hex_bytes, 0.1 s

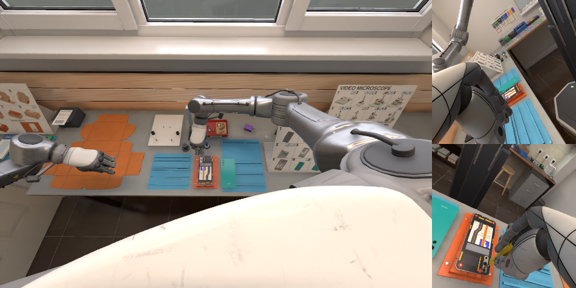R -71 712 379, -1 100 -3, -26 -3 -96, 4, tips 17 42 133, 25 61 135, 7 62 134, -11 36 73. L -408 595 216, 30 95 0, -95 30 0, 0, tips 23 -48 87, 19 -50 134, 6 -47 80, -11 -44 71. Base. Head -18 60. Camera 835, 0 87 50, 100 0 0

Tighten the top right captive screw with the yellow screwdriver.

7FB7FE7FA8128115A6FFF800800800800800800800800800800800800802804800800800800FFF800800800800800800800800800800800800800800800800800
